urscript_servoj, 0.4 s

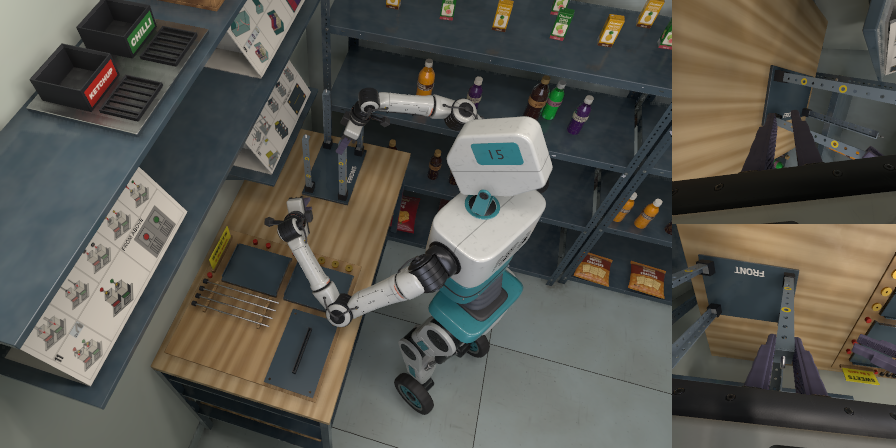R joints 115 -5 -97 46 -73 83 -159, 601 68 306, 29 17 -94, -51 86 0, 24. L joints 33 40 1 97 -100 87 70, 562 266 190, 48 -64 -60, 56 -30 77, 22. Torso joints 391. Base. Camera -321 922 1727, 41 -37 -83, -67 -74 -1
servoj([2.0102, -0.0869, -1.6895, 0.7979, -1.2693, 1.4413, -2.7761]) # right
rq_move(207) # right
servoj([0.5734, 0.7036, 0.0123, 1.7013, -1.7435, 1.5238, 1.2246]) # left
rq_move(211) # left
set_torso([0.391])
set_base([0.000, 0.000, 0.0000])

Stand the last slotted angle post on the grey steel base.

servoj([1.9833, -0.0685, -1.7016, 0.8500, -1.2866, 1.4057, -2.7479]) # right
rq_move(255) # right
servoj([0.5738, 0.7032, 0.0116, 1.6991, -1.7437, 1.5234, 1.2234]) # left
set_base([0.000, 0.000, -0.0003])
